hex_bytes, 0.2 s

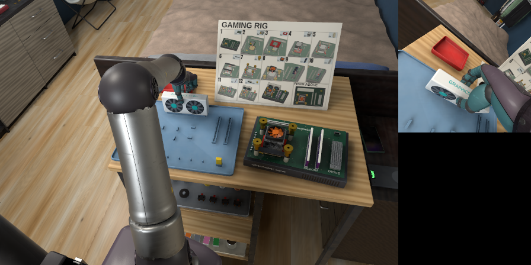R -116 689 820, 0 100 0, 23 0 97, 30, tips 15 25 125, 24 69 126, 7 70 126, -10 40 66, -22 39 59. Base. Camera 774, -6 73 68, 100 8 0

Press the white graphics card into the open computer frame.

7FE7FC7F7800800800DE482F9517367E774D7B07FA7517AC8037FF7E28048067F3800800800
